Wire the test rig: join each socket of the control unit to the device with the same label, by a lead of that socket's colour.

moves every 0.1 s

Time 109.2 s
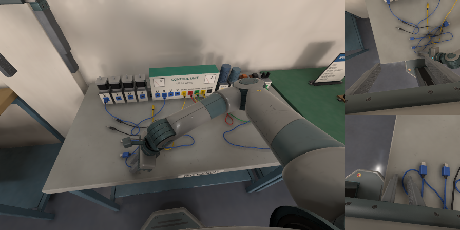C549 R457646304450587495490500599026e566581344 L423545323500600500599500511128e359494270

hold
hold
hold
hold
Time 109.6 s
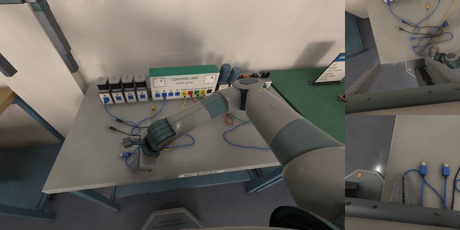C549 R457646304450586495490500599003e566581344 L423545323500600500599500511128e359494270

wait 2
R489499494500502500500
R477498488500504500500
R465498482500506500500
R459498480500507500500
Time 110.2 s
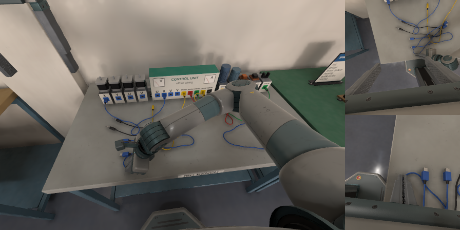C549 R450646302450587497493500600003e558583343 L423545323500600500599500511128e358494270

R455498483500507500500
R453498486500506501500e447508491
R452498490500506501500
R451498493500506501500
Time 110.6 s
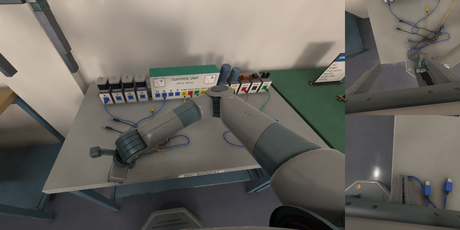C549 R435646297450587500501500600003e540587341 L423545323500600500599500511128e359494270

R451498494500506501500
R451498494501506501500
R456499494501505501500
R463499495500504501523e465500487
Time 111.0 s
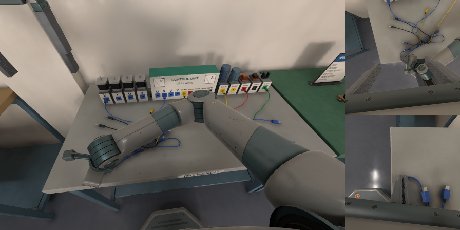C549 R418646295450587504508500600003e524589336 L423545323500600500599500511128e359494270

R476499497500503501500
hold
hold
R500496499
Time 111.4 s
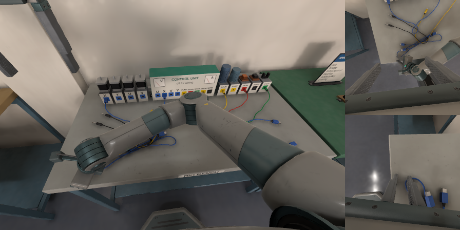C549 R412646295450587505511500599026e519588334 L424545323500600500599500511128e359494271

R501486499
R501474500500500500540
R503465510500501500540
R506464524500504500525
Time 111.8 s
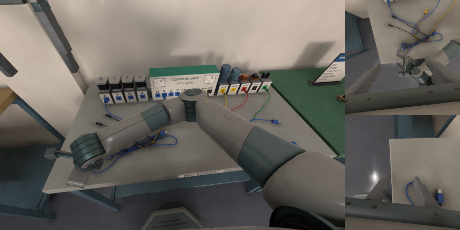C549 R412640295450586505511500599066e518584335 L424545323500600500599500511128e359494270

R510474544500506500500
R514486558500509500500
R516495567500510500500
R516498570500510500500e532493512
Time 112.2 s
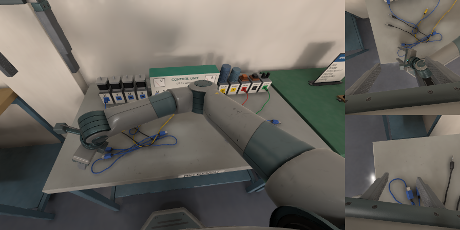C549 R416633313451587509520500598081e526580340 L424545323500600500599500511128e359494270

R516499570500510500500e529493510
R516499570501511500500e527492509
R516499569501511500500
R516499570501511500500
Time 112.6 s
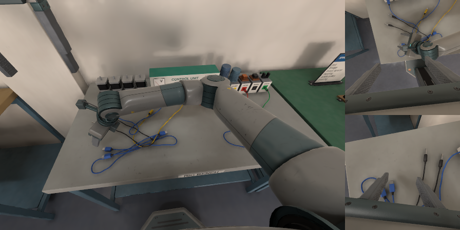C549 R421633337453587515532500595081e536577343 L423545323500600500599500511128e359494270

R516498570501510501500
R516499568500510501500
R514499558500509500500
R511498544500507500500
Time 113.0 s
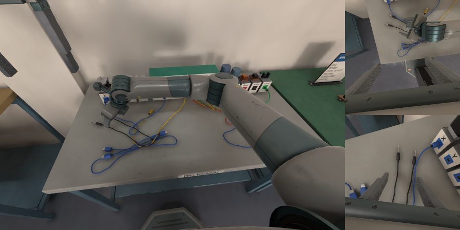C549 R426633360455587520542501591081e542576344 L423545323500600500599500511128e359494270

R506498525501504500500
hold
hold
R502499500
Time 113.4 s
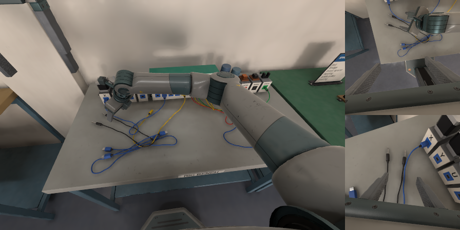C549 R427632367455587522545500589081e542575344 L423545323500600500599500511128e359494270

hold
hold
R513494495500497500500
R527490489500493500500
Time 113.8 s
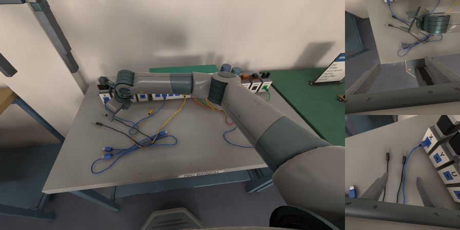C549 R429632366455587522544500590081e543575344 L423545323500600500599500511128e359494270

R546487483500485500500
R559489478500479500500
R568492476500473500500
R571496473500470500500e573494496
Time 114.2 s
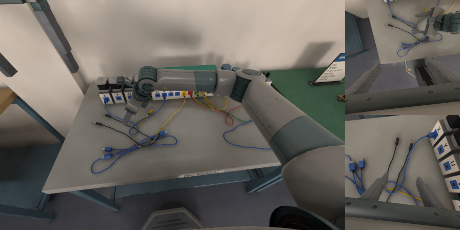C549 R448628359451586511521499598081e563574346 L423545323500600500599500511128e359494270

R571498472499468500500
R571500472499468500500
R571502473499468500500
R570505473499470500464
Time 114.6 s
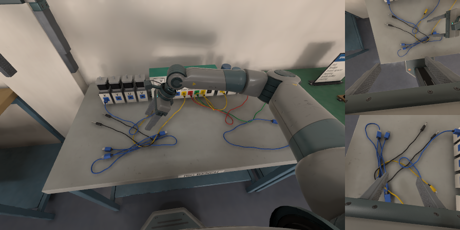C549 R469629352450587495489499599081e587572342 L423545323501600500599500511128e358494270

R560507477499475500500
R546508482499482500500
R528506489499489500500
R513503494
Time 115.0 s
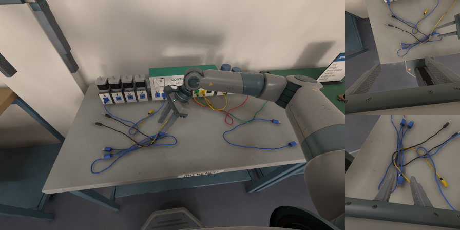C549 R486631345452586483466499594045e600574336 L423545323500600500599500511128e358494270

hold
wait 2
R501499499
hold
hold
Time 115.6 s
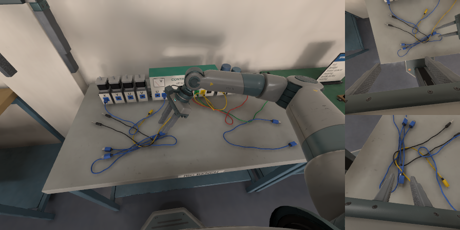C549 R487632345453586482464500593045e601574336 L423545323500600500599500511128e358494270

R500508499501501499484
R500517499
R500525498500502499500
R500527499
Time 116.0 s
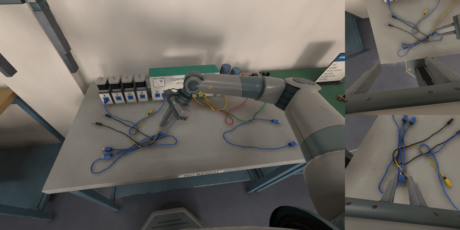C549 R487636345454587483465500594029e601576336 L423545323500600500599500511128e358494270

R500525498500501500500
R501522498
R501513499
R501506499501500500472
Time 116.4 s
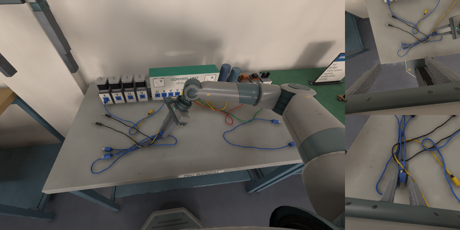C549 R487644344453587483466500594029e600581335 L423545323500600500599500511128e358494270

hold
R500500499500500500500
R500499499
R500497499
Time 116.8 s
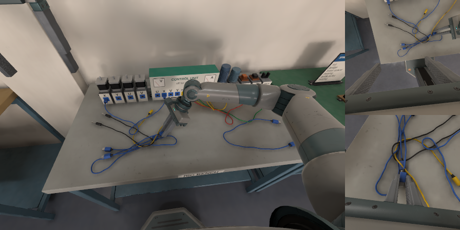C549 R487645345453587483466500594017e600581335 L423545323500600500599500511128e358494270

R500488497
R500479492500501500500
R499475482500503500500e504486502
R498478471500505500500
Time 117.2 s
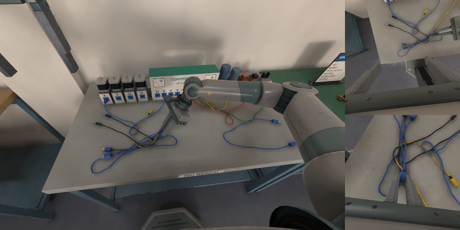C549 R486640342453587484467500594017e601579335 L423545323500600500599500511128e358494270

R498486463500507501500
R498494458500508501500
R499500456500509500500
R499502456500509500500
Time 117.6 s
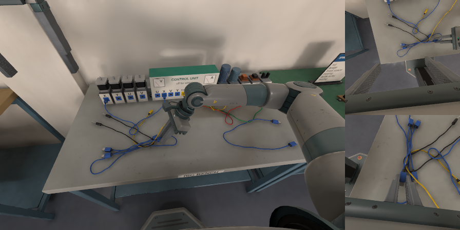C549 R486637331452587488475499597017e603579334 L423545323500600500599500511128e358494270

R499502456500509500500
R499503456499509500500
R498509458499509500500e492519498
R498516463499509500500
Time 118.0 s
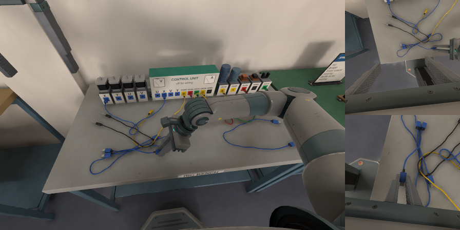C549 R485638315451587494487500599017e601584333 L423545323500600500599500511128e358494270

R498522471500509501500
R499523480500508500511
R499516489
R500508495
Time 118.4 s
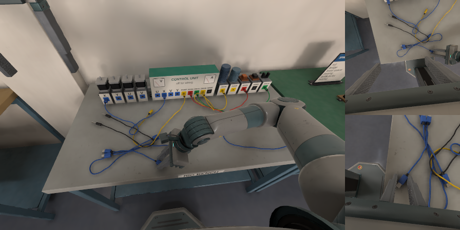C549 R484645308450587498495500600028e599593331 L423545323500600500599500511128e358494270

hold
R501503497
R501493497
R500481498499499499500
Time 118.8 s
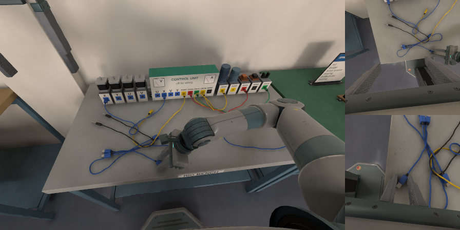C549 R484645307450587499497499600028e599593331 L423545323500600500599500511128e358494270

R495467505499496500500
R489461515500492500516e490462518
R479470529500485500500
R470482541500479500500
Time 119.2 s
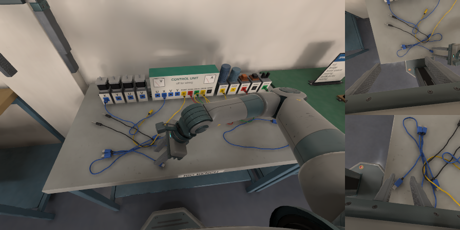C549 R481634312451587495488499599044e595583336 L423545323500600500599500511128e358494270

R465492549500475500500
R464494550500475500500
R470495543500478501500
R477496532500483501500
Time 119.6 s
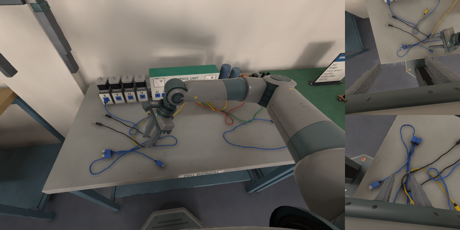C549 R470632326454587482464500593044e585576342 L423546323500600500599500511128e358494270

R487498518
hold
R500499501501499500500
hold
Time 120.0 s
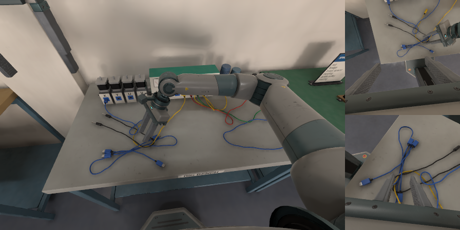C549 R466632333456587476453500588044e580576343 L423545323500600500599500511128e358494270

hold
hold
R502508500500498500470
R503517500500496501500
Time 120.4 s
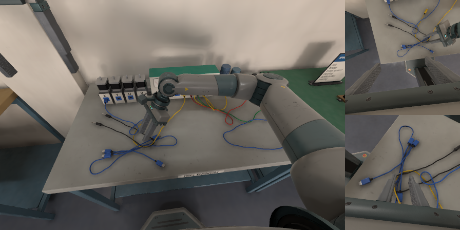C549 R466633333457587476452500588021e580576343 L423545323500600500599500511128e358494270

R504525500500495501500
R504527500
R503525499501498500500
R501522499
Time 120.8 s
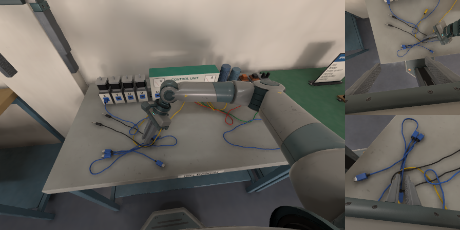C549 R467642333457587475449500586014e580581341 L423545323500600500599500511128e358494270

R500514499
R500507499500500500500
hold
hold
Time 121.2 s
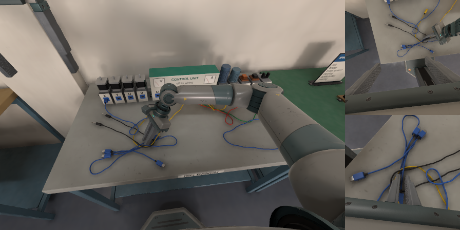C549 R467645333457587474448500586014e580583341 L423545323500600500599500511128e358494270

hold
R501499499500500500486
hold
hold
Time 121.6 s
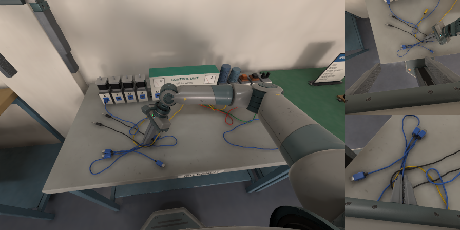C549 R467645333457587474448500586003e580583341 L423545323500600500599500511128e358494270

hold
R498495497498500504500
R492488493494500510500
R485480488491501515500
